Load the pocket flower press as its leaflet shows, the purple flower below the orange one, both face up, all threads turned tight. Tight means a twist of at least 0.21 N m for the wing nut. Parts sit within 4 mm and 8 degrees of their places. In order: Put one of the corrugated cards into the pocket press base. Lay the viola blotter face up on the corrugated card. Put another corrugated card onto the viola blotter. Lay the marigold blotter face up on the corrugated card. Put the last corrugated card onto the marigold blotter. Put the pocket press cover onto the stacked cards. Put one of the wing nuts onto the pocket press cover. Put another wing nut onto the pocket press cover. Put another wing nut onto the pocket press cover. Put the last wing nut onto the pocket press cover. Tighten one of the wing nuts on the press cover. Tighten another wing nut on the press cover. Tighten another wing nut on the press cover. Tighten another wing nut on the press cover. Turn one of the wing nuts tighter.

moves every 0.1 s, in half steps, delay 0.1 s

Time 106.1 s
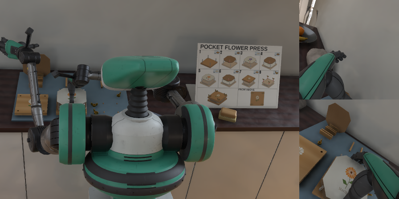C536 R449777616486599500483498599096t515479618i521614620m504614620r488613618l472606601e546730584 L387741655507534594600500492096t515528614i521379615m504379616r487379612l472384594e434776544

R501528498
R500520500
R500510500
R501504498t500505502i500495502r500495502
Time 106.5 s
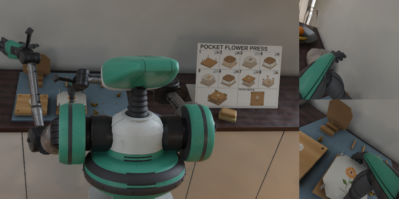C536 R449782616486599500483498599096t515480618i521614620m504614620r488613618l472606601e546733583 L387741655507534594600500492096t515528614i521379615m504379616r487379612l472384594e434776544

Rt499501501i500498501m500499501r500498501
Rt500500499i500501500m500501500r500501500
Rt497499499i500501499m500502499r500501499l500501499
Rt500498499i500502499m500502498r500502498l500503498
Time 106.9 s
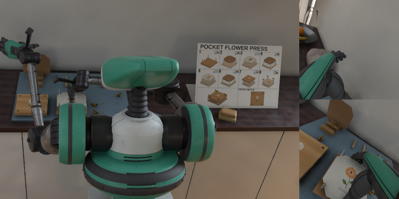C536 R449783616486599500483498599096t516478618i521615619m504615620r487614618l472606601e546734583 L387741655507534594600500492096t515528614i521379615m504379616r487379612l472384594e434776544

Rt499498499i500502498m500503498r500502498
Rt501495496i500506495m500505496r501504497l500506495
Rt499496497i500504496m500503497r500506495l501506495
Rt500498498m500502499r500505496l500507494
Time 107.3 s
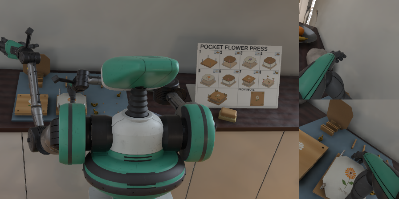C536 R449783616486599500483498599096t515475616i521618617m504619617r488617616l472610599e546734583 L387741655507534594600500492096t515528614i521379615m504379616r487379612l472384594e434776544

Rm500501500l499506495
Rt501500500
hold
hold
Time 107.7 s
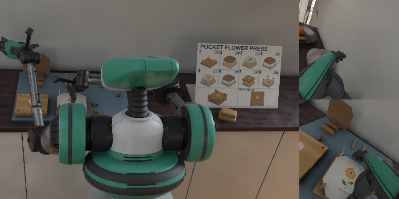C536 R449783616486599500483498599096t515473614i521621614m504621616r488622612l471618591e546734583 L387741655507534594600500492096t515528614i521379615m504379616r487379612l472384594e434776544

R500478500 L508512502500498500500
R504456501e505474505 L520528503500492500500
R520436503500498500500e522466510 L542540507500484500500e532522496
R540426507500494500500e543468516 L559548510500478500500e533520494
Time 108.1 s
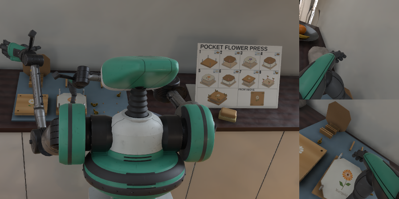C536 R450777616486599500483498599096t515473614i521621614m504621616r488622612l471618591e547731584 L390746656503534594600500496096t515528614i521379615m504379616r487379612l472384594e436777543

R563426511500490500500e569470519 L565558512502476501500e525516490
R580436511498486499500e586476519 L558572510502480501500e516516486
R588438514498486499500e594478513 L539578509500486500500e500514484
R588440514498486499500e593480507 L523576506500490500500e496512484
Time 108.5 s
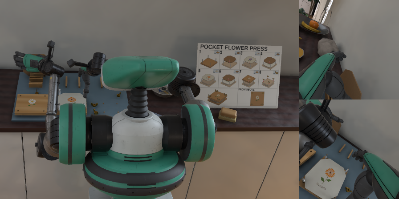C536 R464762618486599499475498597096t515473614i521621614m504621616r488622612l471618591e560725587 L402760658489534593599500512096t515528614i521379615m504379616r487379612l472384594e441782541

R588438514500486500500 L512564501500494500500e502510486
R588438514498486499500 L508544500
R588438514499486498500 L504520499
R582444512499486498500
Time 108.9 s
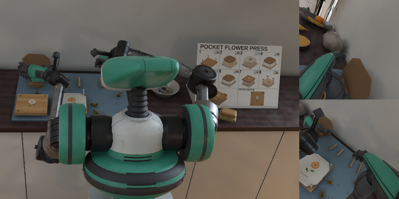C536 R486747622486599497464498593096t515473614i521621614m504621616r488622612l471618591e584720587 L404772658485534593599500516096t515528614i521379615m504379616r487379612l472384594e442784538

R566456510500488500500 L500498500
R546468506500492500500
R524484504
hold
